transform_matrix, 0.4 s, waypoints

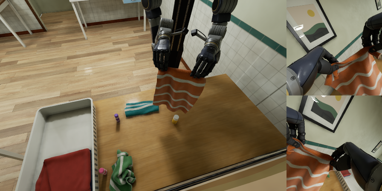R 507 -75 1303, 55 12 -82, 83 -13 54, 3, tips 16 38 124, 22 57 126, 4 55 126, -12 49 122, -27 51 110. L 528 65 1304, 49 -29 -82, -83 12 -54, 1, tips 16 -38 125, 23 -53 127, 5 -54 127, -12 -47 122, -28 -49 109. Base. Camera 1006 -88 1733, -58 -12 -80, -18 98 -1
right matrix: 0.040 0.832 0.554 0.507 0.984 -0.130 0.123 -0.075 0.174 0.540 -0.823 1.303; gripper: 0.003; thumb: 0.016 0.038 0.124; index: 0.022 0.057 0.126; middle: 0.004 0.055 0.126; ring: -0.012 0.049 0.122; little: -0.027 0.051 0.110
left matrix: -0.257 -0.834 0.489 0.528 -0.950 0.123 -0.288 0.065 0.180 -0.538 -0.823 1.304; gripper: 0.001; thumb: 0.016 -0.038 0.125; index: 0.023 -0.053 0.127; middle: 0.005 -0.054 0.127; ring: -0.012 -0.047 0.122; little: -0.028 -0.049 0.109
base: 0.000 0.000 0.000

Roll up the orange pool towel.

right matrix: -0.078 0.847 0.526 0.474 0.982 -0.027 0.189 -0.095 0.174 0.531 -0.829 1.306; gripper: 0.000; thumb: 0.019 0.069 0.109; index: 0.020 0.039 0.118; middle: 0.005 0.045 0.121; ring: -0.013 0.048 0.122
left matrix: -0.144 -0.846 0.513 0.480 -0.974 0.028 -0.227 0.050 0.177 -0.532 -0.828 1.307; gripper: 0.000; thumb: 0.020 -0.072 0.108; index: 0.019 -0.032 0.117; middle: 0.005 -0.043 0.121; ring: -0.013 -0.047 0.121; little: -0.027 -0.050 0.109
